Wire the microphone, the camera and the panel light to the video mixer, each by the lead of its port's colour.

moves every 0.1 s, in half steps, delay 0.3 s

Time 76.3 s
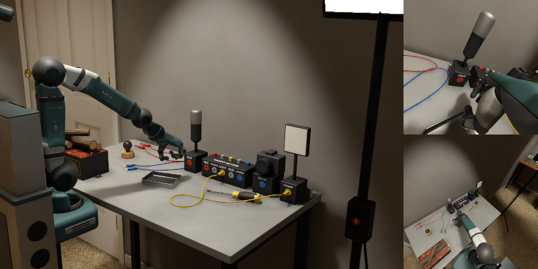C517 R470650660498598521595496532011t517529606i517565608m507543574e382556596

R455502528488466490500
R455502528488466490500
R455504528488466490500
R455504528489466488500
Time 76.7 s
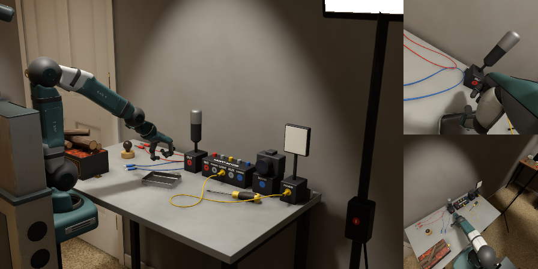C517 R460651665501600510583494555011t517529606i517565608m507543574e379556594

R454502526489466488500
R456502526489466488500
R456504526490466490500
R454504526490466490500
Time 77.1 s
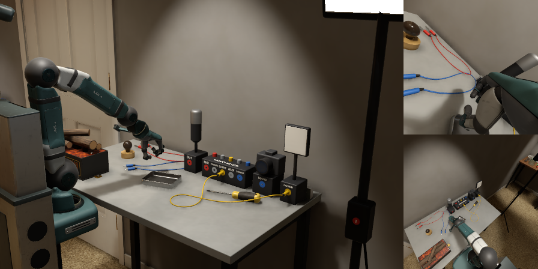C517 R451652670509600502565493575011t517529606i517565608m507543574e377556591

R454502526491466488500
R456502526491466488500
R456504526491466488500
R454508526491466488500
